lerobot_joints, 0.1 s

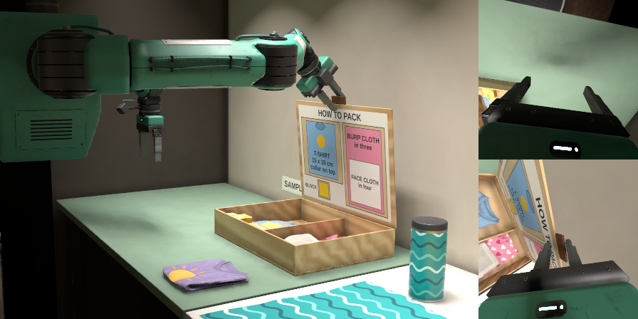R joints 90 10 -83 69 -130 71 -33, 825 22 391, 70 6 -71, 70 9 71, 31. L joints 103 79 -116 136 82 -79 -117, 378 346 221, 0 -1 -100, -10 99 -1, 110. Torso joints 731. Base. Camera -74 -1432 493, 38 91 -15, 92 -39 0
{"right_j1.pos": 90.4, "right_j2.pos": 9.8, "right_j3.pos": -82.5, "right_j4.pos": 69.0, "right_j5.pos": -129.7, "right_j6.pos": 70.9, "right_j7.pos": -33.3, "right_grip.pos": 28, "left_j1.pos": 102.8, "left_j2.pos": 79.4, "left_j3.pos": -115.7, "left_j4.pos": 136.3, "left_j5.pos": 82.3, "left_j6.pos": -79.1, "left_j7.pos": -117.1, "left_grip.pos": 100, "t1.pos": 730.7, "forward.pos": 0.0, "left.pos": 0.0, "turn_left.pos": 0.0}

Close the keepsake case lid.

{"right_j1.pos": 90.1, "right_j2.pos": 12.9, "right_j3.pos": -82.8, "right_j4.pos": 77.6, "right_j5.pos": -130.3, "right_j6.pos": 74.4, "right_j7.pos": -28.8, "right_grip.pos": 24, "left_j1.pos": 102.8, "left_j2.pos": 79.3, "left_j3.pos": -115.7, "left_j4.pos": 136.3, "left_j5.pos": 82.3, "left_j6.pos": -79.1, "left_j7.pos": -117.1, "left_grip.pos": 100, "t1.pos": 730.7, "forward.pos": 0.0, "left.pos": 0.0, "turn_left.pos": 0.0}
